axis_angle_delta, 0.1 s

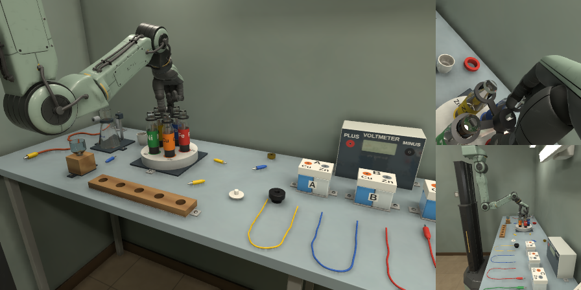R 519 79 181, -1 -1 -100, 92 39 -1, 28, tips 19 23 148, 20 89 150, 8 53 89, -13 48 79. Base. Camera -175 -584 427, 78 51 -37, 55 -84 -1

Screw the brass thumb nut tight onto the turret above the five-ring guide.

position: 0.0 0.0 0.2; gripper: 2.8; thumb: 0.0 0.0 0.0; index: -0.1 0.1 0.0; middle: 0.0 0.0 0.0; ring: 0.0 0.0 0.0
base: 0.0 0.0 0.0
